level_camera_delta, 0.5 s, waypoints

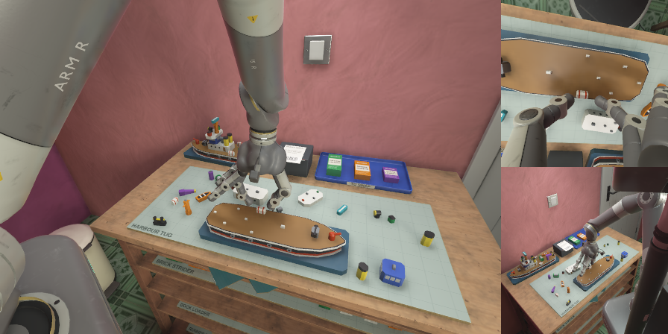R 2 418 503, -7 100 2, -96 -7 26, 36, tips 0 -31 176, 30 120 161, 0 29 178, -30 122 159. Base. Camera 505, -3 53 85, 100 5 0

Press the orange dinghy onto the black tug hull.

R416481554498533497501t500499500i500506495m500500500r500503497 B500500499
